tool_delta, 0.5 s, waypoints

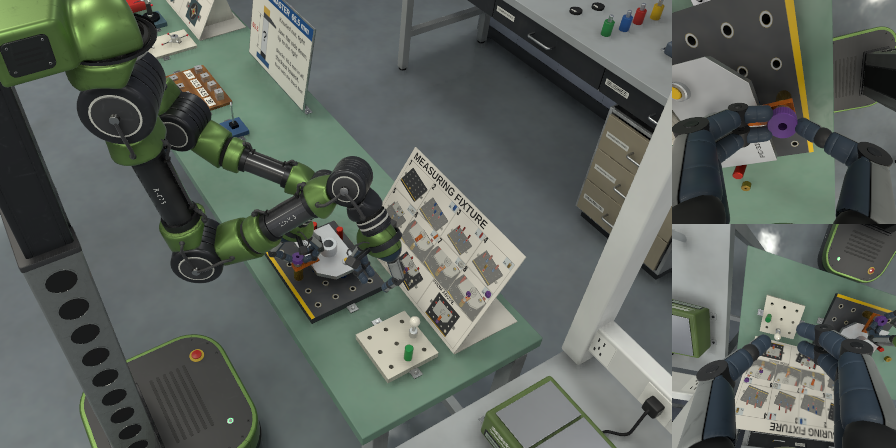R 81 1049 852, 0 100 0, -78 0 62, 28, tips 0 -23 146, 12 22 146, -12 22 147. L -94 1279 1101, 2 100 0, -98 2 -22, 21, tips 0 19 129, 12 -19 130, -12 -18 129. Base. Camera 1367, 0 72 69, 100 0 0

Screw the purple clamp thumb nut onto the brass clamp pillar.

R500500500500500500499t500500500i500500500m500500500 L500500501498501640485t500493497i500506497m500505498 B500500500
